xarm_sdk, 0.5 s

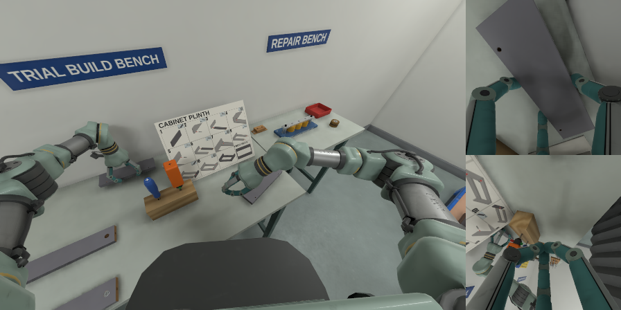R 412 -5 140, 0 71 -71, -100 4 4, 0, tips 0 -6 146, 7 5 147, -6 5 147. L 599 459 34, 0 0 -100, 91 41 0, 82, tips 0 56 146, 39 -24 146, -38 -24 147. Base. Camera 109 -4 621, 70 -5 -71, -7 -100 0
right.set_servo_cartesian([411.9, -5.2, 139.7, 176.7, 44.8, -94.7])
right.set_gripper_position(0)
right.move_thumb(0.0, -6.4, 146.2)
right.move_index(6.6, 4.9, 147.0)
right.move_middle(-6.4, 5.0, 146.8)
left.set_servo_cartesian([599.1, 458.8, 33.9, 179.9, 0.0, 114.2])
left.set_gripper_position(491)
left.move_thumb(0.0, 56.3, 146.2)
left.move_index(38.8, -24.3, 146.5)
left.move_middle(-38.3, -24.0, 146.6)
base.move(0.0, 0.0, 0.0)

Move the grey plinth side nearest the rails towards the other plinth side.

right.set_servo_cartesian([411.6, -5.2, 139.8, 176.7, 44.8, -94.7])
right.move_thumb(0.0, -3.0, 144.4)
right.move_index(1.6, 2.4, 144.6)
right.move_middle(-0.5, 1.7, 144.1)
left.set_servo_cartesian([510.6, 470.0, 91.9, 184.0, -3.8, 114.0])
left.set_gripper_position(399)
left.move_thumb(0.0, 38.2, 144.8)
left.move_index(36.9, -11.4, 145.4)
left.move_middle(-36.1, -11.4, 144.6)
base.move(0.0, 0.1, 0.0)
